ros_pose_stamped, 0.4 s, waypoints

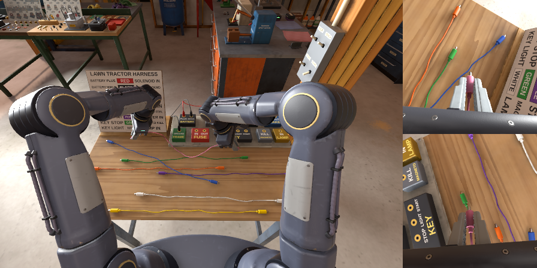R 488 -138 117, 0 -47 -88, -95 26 -14, 11. L 546 288 118, -2 47 -88, 93 33 16, 11. Base. Head 0 49. Camera 52 1 692, 66 0 -75, 0 -100 0
right_pose: {position: {x: 0.4883, y: -0.1382, z: 0.1170}, orientation: {x: 0.576, y: -0.781, z: 0.194, w: 0.141}}
right_gripper: {position: 0.0113}
left_pose: {position: {x: 0.5458, y: 0.2882, z: 0.1177}, orientation: {x: -0.544, y: -0.804, z: -0.194, w: 0.144}}
left_gripper: {position: 0.0114}
base: {forward: 0.0000, left: 0.0000, turn_left: 0.000}
head: {pan: 0.001, tilt: 0.851}

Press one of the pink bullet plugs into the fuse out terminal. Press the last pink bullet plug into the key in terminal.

right_pose: {position: {x: 0.5272, y: -0.1291, z: 0.1857}, orientation: {x: 0.504, y: -0.858, z: 0.094, w: -0.016}}
right_gripper: {position: 0.0003}
left_pose: {position: {x: 0.5687, y: 0.1886, z: 0.1870}, orientation: {x: -0.463, y: -0.881, z: -0.101, w: -0.019}}
left_gripper: {position: 0.0003}
base: {forward: -0.0001, left: 0.0000, turn_left: 0.000}
head: {pan: -0.001, tilt: 0.851}
